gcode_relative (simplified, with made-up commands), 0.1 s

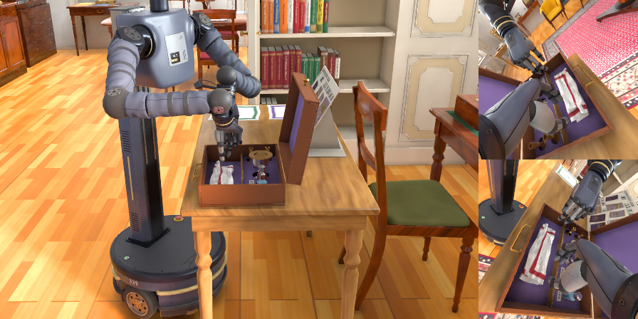R 501 -302 136, 4 -9 -100, -28 95 -10, 36, tips 15 21 125, 24 72 126, 7 72 125, -10 40 66, -21 39 60. L 402 -140 129, 0 0 -100, -51 86 0, 36, tips 15 -21 124, 23 -72 125, 7 -73 125, -10 -41 66, -21 -39 60. Base. Camera 1270 -1564 742, -45 80 -39, 87 49 -2

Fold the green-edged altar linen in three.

T1 G91 G1 X-6.6 Y7.9 Z2.2 A0.5 B0.1 C-4.1 S35.9
T2 G91 G1 X-4.9 Y19.4 Z1.0 A0.0 B0.0 C0.0 S35.9
